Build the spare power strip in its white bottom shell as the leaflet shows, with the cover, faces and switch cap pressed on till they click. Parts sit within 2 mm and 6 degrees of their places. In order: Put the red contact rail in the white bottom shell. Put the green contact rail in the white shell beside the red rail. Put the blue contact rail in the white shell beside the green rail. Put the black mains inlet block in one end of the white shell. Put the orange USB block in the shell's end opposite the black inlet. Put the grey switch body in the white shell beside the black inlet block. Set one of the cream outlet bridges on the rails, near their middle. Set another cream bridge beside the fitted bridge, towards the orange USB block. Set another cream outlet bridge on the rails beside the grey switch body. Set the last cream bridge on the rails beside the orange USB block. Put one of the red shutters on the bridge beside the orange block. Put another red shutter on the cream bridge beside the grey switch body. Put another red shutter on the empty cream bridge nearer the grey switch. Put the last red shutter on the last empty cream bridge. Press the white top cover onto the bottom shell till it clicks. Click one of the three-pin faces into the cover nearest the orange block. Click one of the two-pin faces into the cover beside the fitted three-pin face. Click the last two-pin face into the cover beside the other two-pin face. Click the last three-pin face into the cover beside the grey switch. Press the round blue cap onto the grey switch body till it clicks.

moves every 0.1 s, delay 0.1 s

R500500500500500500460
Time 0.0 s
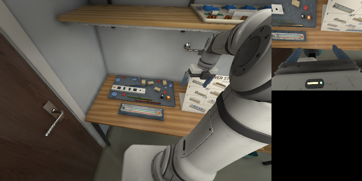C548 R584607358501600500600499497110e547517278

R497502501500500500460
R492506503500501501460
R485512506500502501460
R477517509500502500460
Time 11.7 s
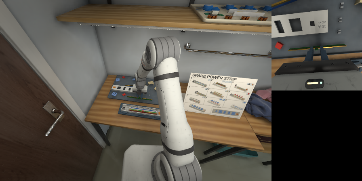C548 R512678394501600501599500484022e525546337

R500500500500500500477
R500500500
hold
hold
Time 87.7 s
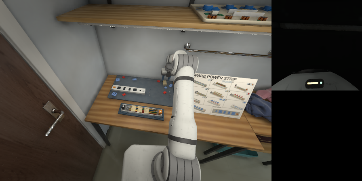C548 R574671442501600507600499496044e558571356

R500510500
R500513500
R500512500
R500510499
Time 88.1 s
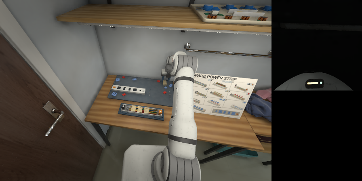C548 R574675442500600507600500496044e559573356

R500507499
hold
hold
R500500500500500500460
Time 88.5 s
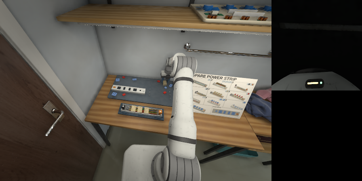C548 R574678442500600507600500496044e559575357

R500500500500500500460
R500500500500500500460
R500499500500500500465
hold
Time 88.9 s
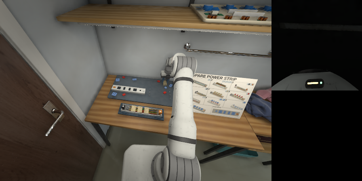C548 R574678442500600507600500496033e559575357

hold
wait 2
R500493500
R500484500
R499472499
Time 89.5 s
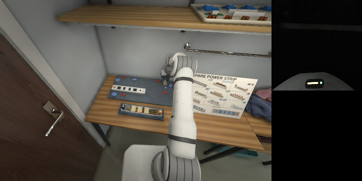C548 R574676442500600507600500496032e559574357

R498465496
R494465487500501500500
R489471475
R483480463500502500500
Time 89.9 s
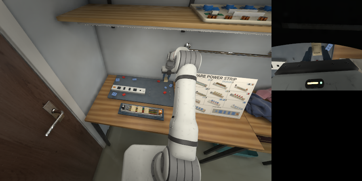C548 R573663438501600507600500495032e558566353

R479489455499502500500
R477496450499502500500
R477499450499502500500
R477499449499502501500
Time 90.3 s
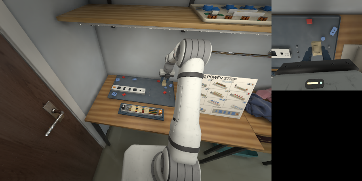C548 R564659420501600507600499493032e553549341

R477500450499502501500
R477500450500502500500
R477500450500502500500
R477499449499502500500
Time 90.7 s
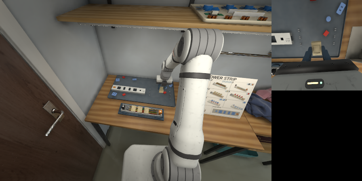C548 R555659399501600507599500490032e549538329

R477499449499503500500
R477500450
R477500450500502500500
R477502451499502501500
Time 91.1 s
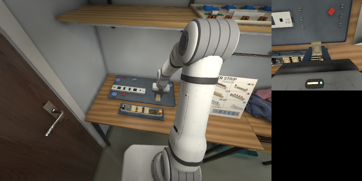C548 R544659376501600507599500486032e543528314

R478505453499502501500
R483513463
R489519474500501500500
R494521487
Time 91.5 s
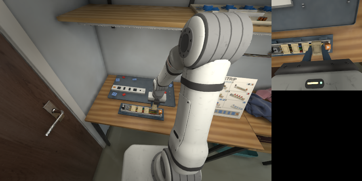C548 R537663361501600507599500485032e540525308

R498517495
R500510500
hold
hold
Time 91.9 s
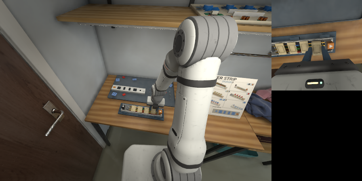C548 R536669359501600507599500484032e539527313

R500499500
hold
R500502500503500499500
R500504501505500499500
R499505500505500499500
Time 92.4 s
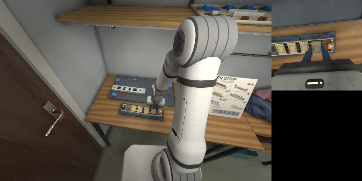C548 R536669359501600508599500484032e539527313

R499504499503500500500
R499503498502500500500
R500501498
R501501499498500500500
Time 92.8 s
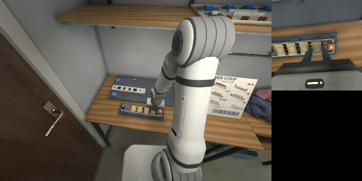C548 R536671359502599514599500484032e538527313

R501502500495500500500
R500504501494500501500
R499505501496500501500
R500505501
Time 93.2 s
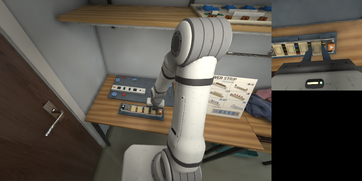C548 R536672359502600509599500484032e538528315

R500505500
R500505500
R500504500
hold
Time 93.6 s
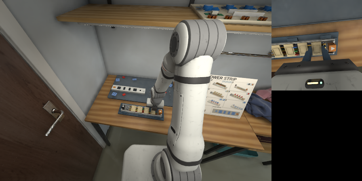C548 R536674359501600507599500484032e538530318

hold
R500500500
hold
R500500500500500500510
R500500500500500500507
hold
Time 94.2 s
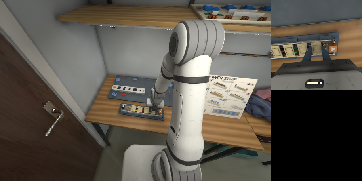C548 R536675359501600507599500484032e538530319

hold
R500498500
R501492500
R502484502500501500500
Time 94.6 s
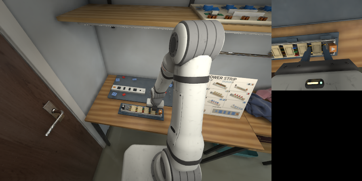C548 R536674359501600507599500484039e538530318

R506476509499504500500
R512474519499507500491
R521481532499511500500
R528491542498515500500
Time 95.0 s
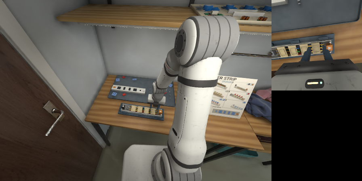C548 R539666363501600506598500479038e540527312

R531498548498518501500
R532500550498518501500
R532499549499518500500
R532500549499518500500
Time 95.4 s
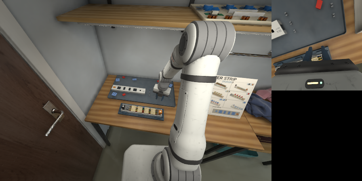C548 R552663384501600503589500454030e548534325

R532501549499518501500
R531502548499518501500
R526509542499515501500
R520516533500512500500
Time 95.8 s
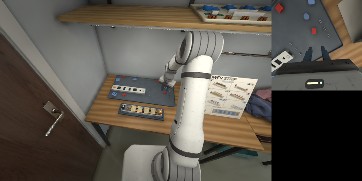C548 R564664402501600501576500435030e553542334

R512520519500507500500
R506517508
R501510501
hold
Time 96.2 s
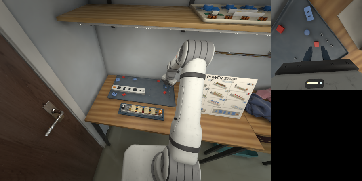C548 R570671411500600499568499426030e556551342

hold
hold
R500506500500501500500
R500513500
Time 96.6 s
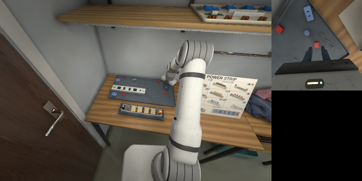C548 R570672411500600500568500427030e556551342

R500519500
R500520500
R500516500
R500510500
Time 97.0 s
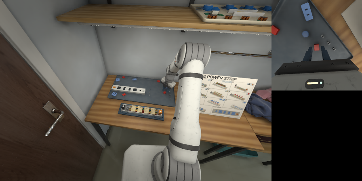C548 R570680411500600500567500426030e557556346

hold
R499501499
R500500500500500500469
R500500500
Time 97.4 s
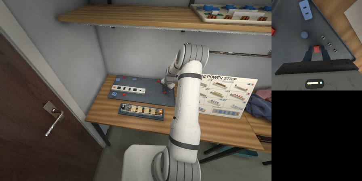C548 R570681411500600500567500426030e557556346

hold
hold
hold
hold
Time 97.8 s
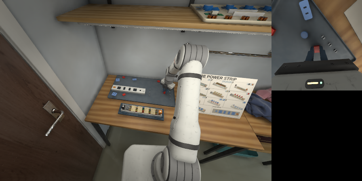C548 R570681411500600500567500426018e557556346

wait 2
R500492500
R500483500
R499472499
R498465496500499500500
R492465487500495500500
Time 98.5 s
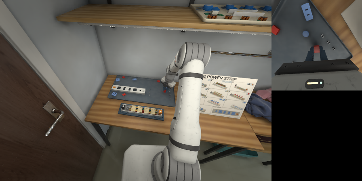C548 R570675411500600500567500426018e557553344

R485471476500491500500
R477481465500487500500
R473490457499485500500
R470497453499483500500
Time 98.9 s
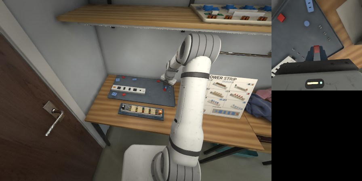C548 R564663402501600501575500434018e553542334

R470499452500482500500
R469499453500482500500
R469499453499483501500
R470500453499483501500
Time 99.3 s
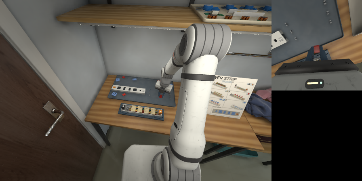C548 R550662380501600501591500458018e545531320

R471502454499483500500
R475507460500485500500
R480513468500489500500
R488516481500493501500
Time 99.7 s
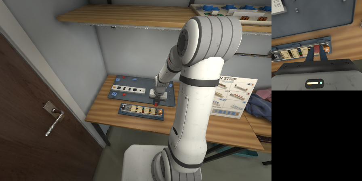C548 R539664363501600501598500479018e540527313

R494515491
R498509498499499500500
hold
R500500500500500500500
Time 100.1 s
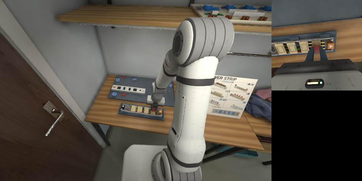C548 R536669359500600500599500484018e539528315

hold
hold
R499503501504500503500
R498505502508500506500
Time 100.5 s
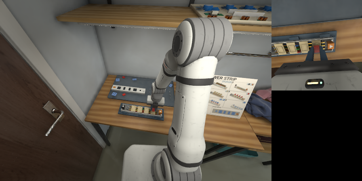C548 R536669359500600500599500484018e539528315

R499506501509500507500
R500505500508500505500
R502503498
R503501497
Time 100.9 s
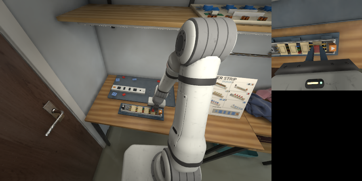C548 R536672359492599511598510484018e541528315

R502501498497500498500
R500502499493500496500
R499503501491500494500
R499502501492500494500
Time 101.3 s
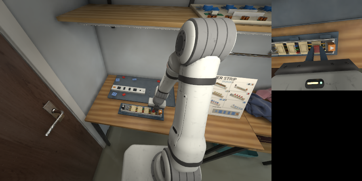C548 R536672359494600508598507484018e541529316

R500501501495500496500
hold
hold
hold
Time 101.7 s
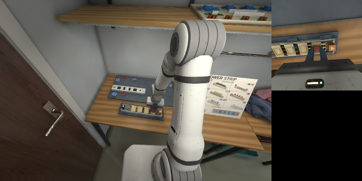C548 R536673359500600500599500484018e539530319

R500500500500500500510
R500500500500500500507
hold
hold
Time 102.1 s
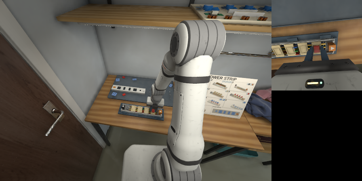C548 R536673359500600500599500484026e539530319

R500496500
R500488500
R494481504500497500500
R485477511500494500500
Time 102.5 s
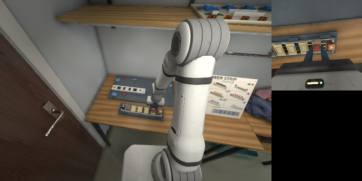C548 R536670359500600500599500484025e539529317

R473481522500490500510
R463490530500486500500
R456497534500483500500
R453500536500482500500
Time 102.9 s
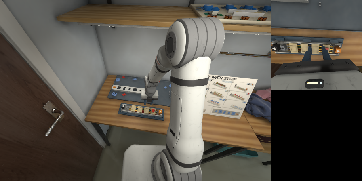C548 R524664369500600500600500500036e535528315

R453499536500483500500
R454500536500483501500
R454500536500482501500
R454500536500482501500
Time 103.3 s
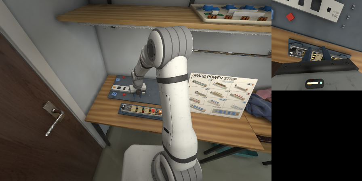C548 R502663385500600500596500529035e523537325

R454500536501483500500
R454501536501483500500
R458506533500484501500
R465514527500486501500
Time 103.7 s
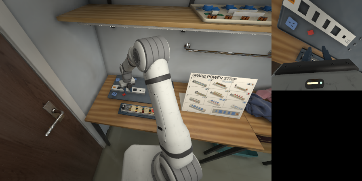C548 R485664398501600500587499549035e515544331

R477518518501491501500
R488518509501496500500
R497513503
R500507501
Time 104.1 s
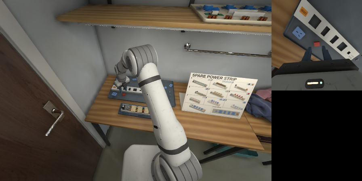C548 R477671405501600500581499558035e508555339

hold
hold
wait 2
R500507500500499500500
R501514500
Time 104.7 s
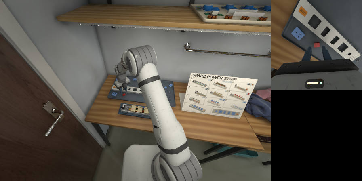C548 R477672405500600500582499558035e508555339

R501519500
R501520499500499501500
R500516499
R500510500500500500500
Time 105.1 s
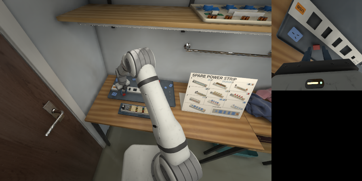C548 R477679405500600500581500559035e507559341

R500504500
hold
hold
R500499500500500500464
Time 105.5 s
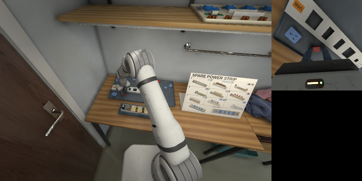C548 R477681405500600500581500559035e507560342

hold
hold
R500500500
hold
hold
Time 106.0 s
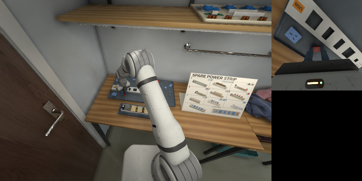C548 R477681405500600500581500559025e507560342

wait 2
R499492500
R499482499
R500469498500499500500
R502463496500498500500
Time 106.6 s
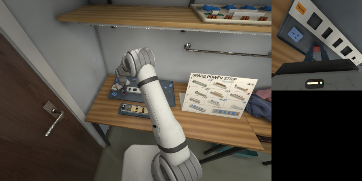C548 R477677405500600500581500559024e507558341

R506465490500494500500
R511473481499490500500
R515483473499485500500
R518492467500482500500
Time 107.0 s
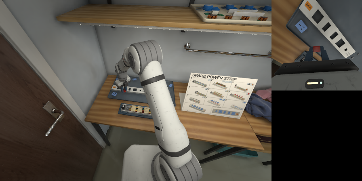C548 R480664399500600500574500567024e511549334

R519497464500480500500
R520499463500480500500
R520500464500480500500
R520500464499480500500
